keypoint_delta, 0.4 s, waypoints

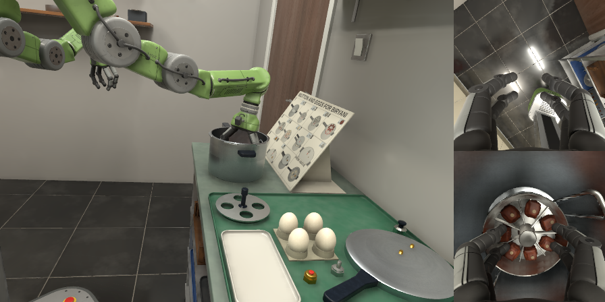R 70 346 962, -15 98 -11, -91 -10 40, 74, tips 18 -45 146, 18 45 146, -18 45 147, -18 -44 147. L -518 216 1345, 8 98 19, 91 0 -41, 40, tips 18 28 147, 18 -28 146, -18 -28 146, -18 28 146. Base. Camera 409, 3 33 94, 99 -10 0

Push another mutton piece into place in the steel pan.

R498502498504501498496499502t500500500i500500500m500500499r500498500 L501500500503499497495500501t500499499i500500500m500500500r500500500 B500500500
